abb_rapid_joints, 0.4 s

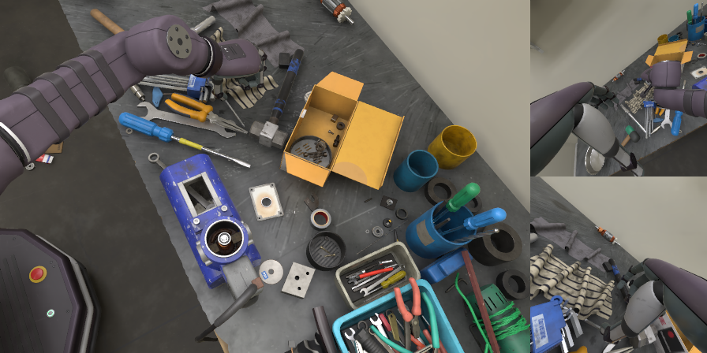R joints -21 65 5 51 -60 36 50, 858 43 56, 18 1 -98, 98 7 18, 46, tips 15 -1 139, 15 84 139, 7 35 80, -9 32 70, -22 32 63. L joints -21 11 6 82 -36 63 29, 611 174 333, 0 0 -100, -100 0 0, 114, tips 15 24 137, 21 -109 141, 4 -109 140, -13 -110 136, -28 -111 118. Torso joints 278. Camera 622 -392 690, 26 33 -91, 87 -49 7
T_ROB_R: MoveAbsJ [-21.4,64.5,4.7,51.3,-59.5,35.9,50.2], vmax, fine, tool0;
T_ROB_R: g_MoveTo 45.6;
T_ROB_R: Set_thumb [14.9,-0.9,138.7];
T_ROB_R: Set_index [15.3,84.4,139.3];
T_ROB_R: Set_middle [6.6,34.9,79.8];
T_ROB_R: Set_ring [-8.6,32.1,70.4];
T_ROB_R: Set_little [-22.4,31.8,62.7];
T_ROB_L: MoveAbsJ [-20.6,11.1,6.0,81.6,-36.3,63.2,29.1], vmax, fine, tool0;
T_ROB_L: g_MoveTo 114.2;
T_ROB_L: Set_thumb [15.0,24.4,137.4];
T_ROB_L: Set_index [21.0,-109.2,140.6];
T_ROB_L: Set_middle [4.0,-109.3,140.5];
T_ROB_L: Set_ring [-12.5,-110.0,135.9];
T_ROB_L: Set_little [-28.1,-111.1,118.1];
Set_torso [278.1];

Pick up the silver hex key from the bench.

T_ROB_R: MoveAbsJ [-21.3,64.6,1.4,55.2,-60.7,31.5,54.0], vmax, fine, tool0;
T_ROB_R: g_MoveTo 45.8;
T_ROB_R: Set_thumb [14.9,-1.1,138.6];
T_ROB_R: Set_index [15.3,83.8,139.4];
T_ROB_R: Set_middle [6.6,35.0,79.9];
T_ROB_R: Set_ring [-8.4,32.0,70.6];
T_ROB_R: Set_little [-22.5,31.7,62.2];
